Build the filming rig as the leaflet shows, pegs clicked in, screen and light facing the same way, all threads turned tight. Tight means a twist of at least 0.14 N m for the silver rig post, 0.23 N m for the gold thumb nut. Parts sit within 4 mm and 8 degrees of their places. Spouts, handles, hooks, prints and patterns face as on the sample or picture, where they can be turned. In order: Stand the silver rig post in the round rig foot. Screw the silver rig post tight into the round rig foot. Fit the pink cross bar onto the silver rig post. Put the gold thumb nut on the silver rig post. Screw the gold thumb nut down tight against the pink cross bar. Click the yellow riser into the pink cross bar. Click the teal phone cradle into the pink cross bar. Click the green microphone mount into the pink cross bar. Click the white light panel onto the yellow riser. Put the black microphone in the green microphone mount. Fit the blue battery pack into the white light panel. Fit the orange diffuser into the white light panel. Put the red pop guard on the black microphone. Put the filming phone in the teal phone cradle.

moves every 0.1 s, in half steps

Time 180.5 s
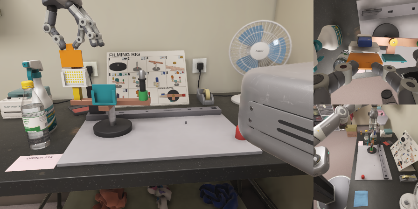C518 R427503427504600500600496492021t500475675i530594677m500519678r470594676e495453361

R501506499
R500504500
R500506500
R500508500
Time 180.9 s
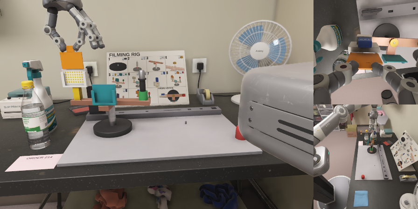C518 R427505427504600500600496492021t500475675i530594677m500519678r470594676e495452359

R500508500
R500510500
R500510500
R500510500
